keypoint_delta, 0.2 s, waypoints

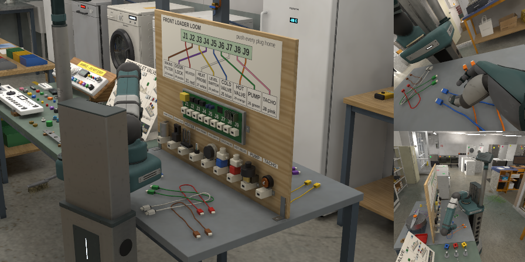R -241 918 2360, 64 41 -65, -76 25 -60, 18, tips 15 24 124, 15 70 125, 6 44 74. Base. Camera 995, 0 33 94, 100 1 0

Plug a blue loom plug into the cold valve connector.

R502518498493507498502493498t500500500i500500500m500500500 B500500500
